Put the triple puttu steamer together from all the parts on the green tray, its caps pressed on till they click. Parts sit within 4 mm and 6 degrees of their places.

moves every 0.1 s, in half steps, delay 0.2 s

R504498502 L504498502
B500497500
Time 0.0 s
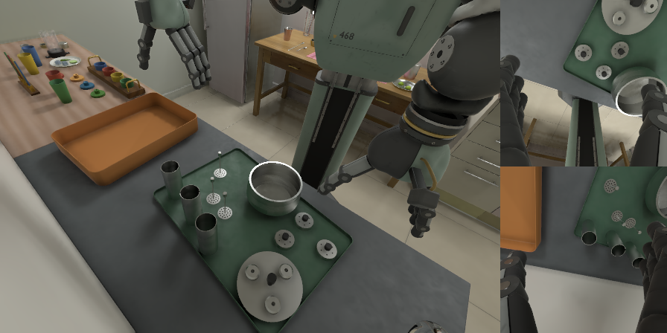C546 R463556376500600499592500462126t500425645i523574647m500574647r477574647e467467450 L557577307501600501407500537126t500576645i523426647m500426647r477426647e627483328

B500488500
B500476500
B500465500
B500456500
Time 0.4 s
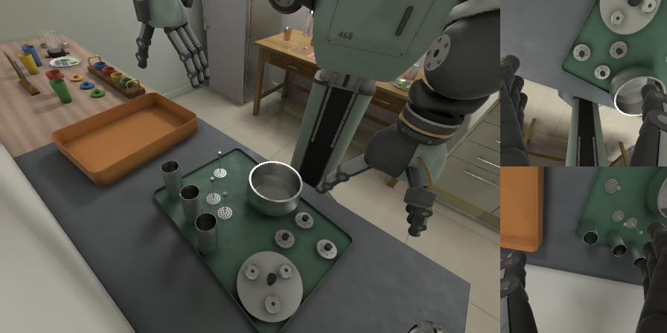C546 R462555377499600500592500462126t500425645i523574647m500574647r477574647e465467451 L555577308500600501407500537126t500576645i523426647m500426647r477426647e625483328

B500448500
B499443500
B499441500
L501498503 B500443500
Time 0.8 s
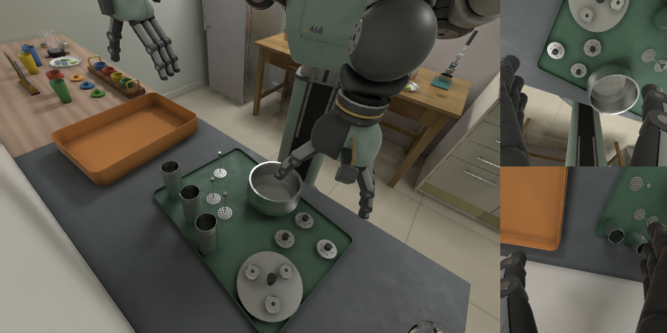C546 R442556385500600500592500462126t500425645i523574647m500574647r477574647e448467458 L535577316501600501407500537126t500576645i523426647m500426647r477426647e607483335

B500445500
B500449500
B500457500
B500468500
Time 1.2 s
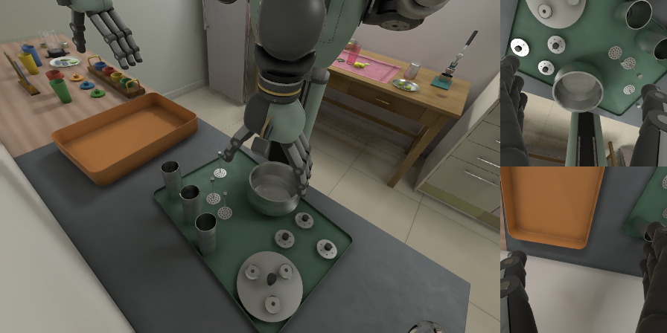C546 R418556395500600499592500462126t500425645i523574647m500574647r477574647e424467468 L512577326501600501407500537126t500576645i523426647m500426647r477426647e584483345

B500478500
B500490500
hold
hold
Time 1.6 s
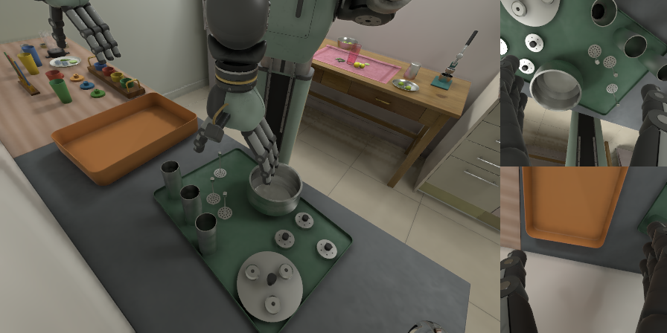C546 R405556400500600499592499462126t500425645i523574647m500574647r477574647e410467473 L499577331501600501407501537126t500576645i523426647m500426647r477426647e570483351

hold
hold
hold
hold
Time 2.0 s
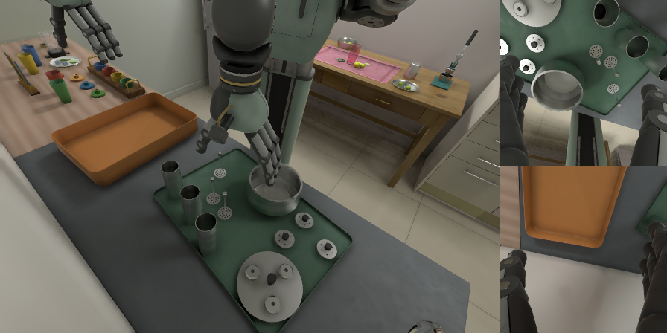C546 R407556399500600500592500462126t500425645i523574647m500574647r477574647e410467474 L501577330500600501407500537126t500576645i523426647m500426647r477426647e569483351

hold
hold
hold
hold
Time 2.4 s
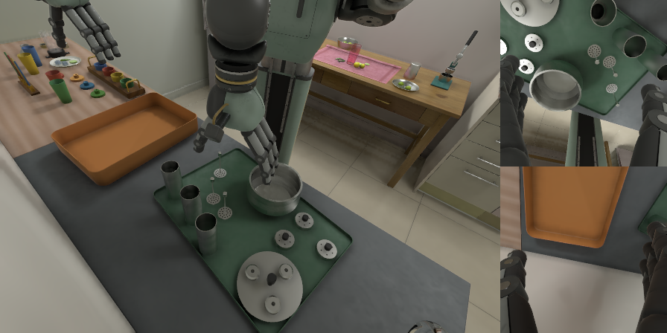C546 R406556399500600499592500462126t500425645i523574647m500574647r477574647e409467474 L500577330501600501407500537126t500576645i523426647m500426647r477426647e569483351

Li500497499r500497499
Li500489495r500489495
Li500483491r500483491
Li500482489r500482489
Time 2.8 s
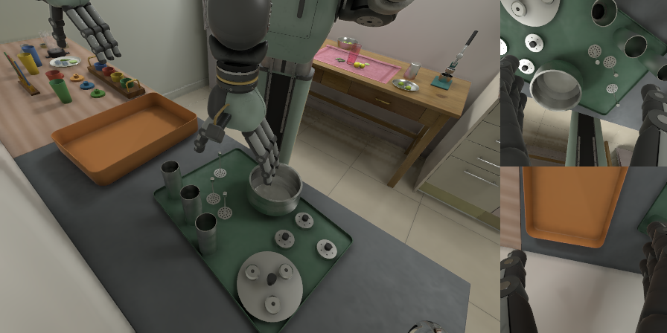C546 R406556399500600499592500462126t500425645i523574647m500574647r477574647e410467474 L500577330501600501407500537126t500576645i523424646m500426647r477424646e569483351

Li500481487r500481487
hold
Li500492494r500492494
hold
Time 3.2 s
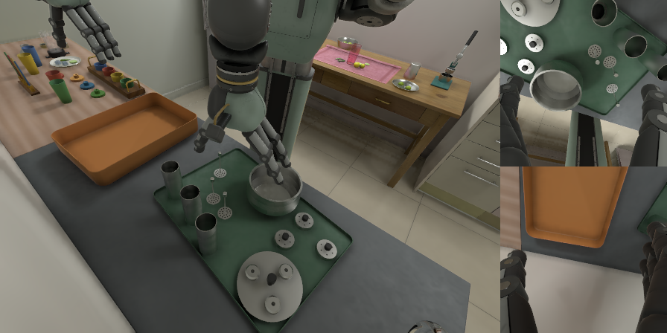C546 R406556399500600499592500462126t500425645i523574647m500574647r477574647e409467474 L500577330501600501407500537126t500576645i523402633m500426647r477402633e569483351

Lt500499500m500501500
L506504496500498500500t500496500m500504500
L512510488500494500500t500493500m500508500
L521522474500488500500t500490500m500510500
L527530464500484500500t500489500m500510500
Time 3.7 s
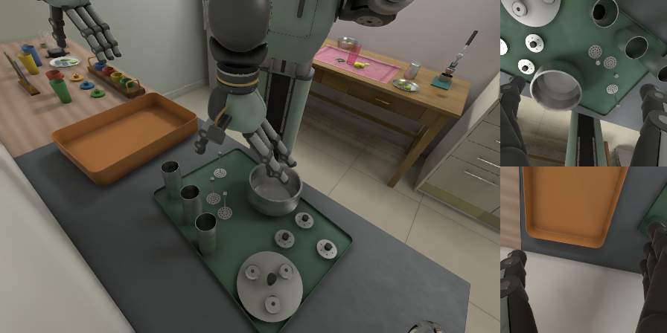C546 R406556399500600499592500462126t500425645i523574647m500574647r477574647e410467474 L500578330501600501407500536126t500573645i523397629m500429647r477397629e569483351

L533540456499482502500t500491500m500510500
L537544449499478502500t500492500m500510500
L538546445500476500500t500494500m500511500
L538546447500478500500t500494500m500511500
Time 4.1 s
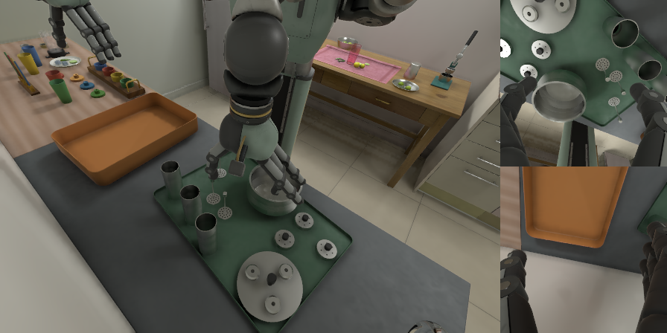C546 R406556399500600499592500462126t500425645i523574647m500574647r477574647e410467474 L506585321500600501403500524102t500562646i523397629m500442647r477397629e572488348

L538546447497478501500t500493499m500511500
L538546447497476501500t500493499m500511500
L537546449500478500500t500492499m500511500
L537550449500478500500t500492500m500512500
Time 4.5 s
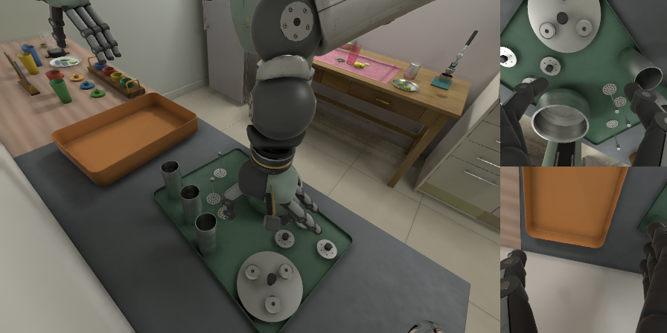C546 R406556399500600499592500462126t500425645i523574647m500574647r477574647e409467474 L514596308500600501400500506082t500554645i523397629m500455647r477397629e575496344

L532556455497480501500t500491500m500511500
L527564464497484501500t500491500m500505500e497560488
L518562475499490502500t500491500m500504500e493558490
L513560486500494500500t500491500e487550494
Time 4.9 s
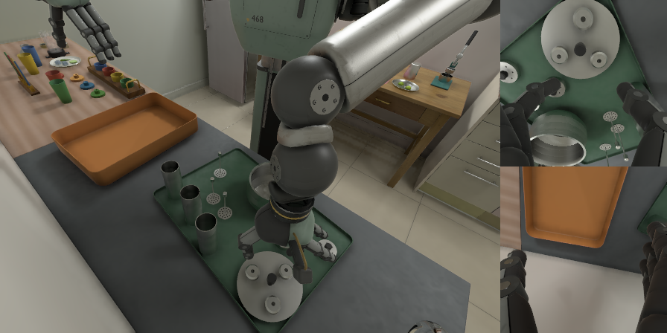C546 R406556399500600499592500462126t500425645i523574647m500574647r477574647e409467474 L521609298500600501401500490060t500546645i523397629m500468647r477397629e575505342

L505546494498496499500t500490500
L503534499t500496499m500509498
L501520503t500499500m500501500
L501506503t500498500
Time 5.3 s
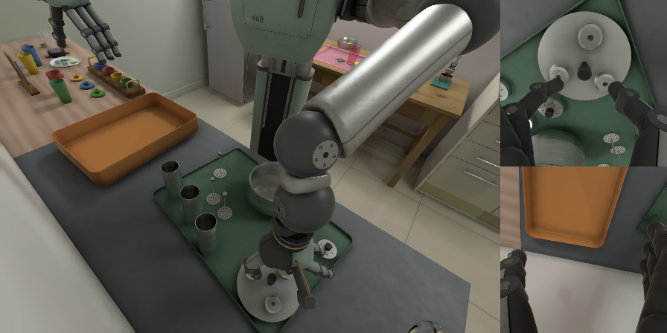C546 R406556399500600499592500462126t500425645i523574647m500574647r477574647e409467474 L523621295500600501401501485048t500536645i523397629m500470647r477397629e573515340

Lt500498500m500499500
Lt500489498i500502502m500515496r500502502
Lt500498500i500500499m500499500r500500499
Lt500498500
